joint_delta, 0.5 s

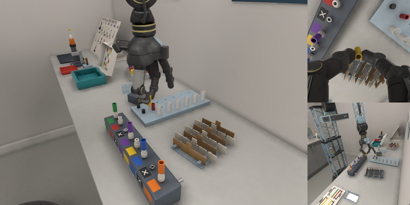R joints 13 62 1 112 11 4 -59, 612 -112 165, 4 2 -100, 81 59 4, 7, tips 0 -17 175, 30 99 175, 0 13 177, -30 96 175. Torso joints 858. Base. Camera 405 -584 434, 37 78 -50, 90 -44 -2

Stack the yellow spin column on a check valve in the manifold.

R617498512555441455448493t500517493i500500500m500474487r500499500 B500500500
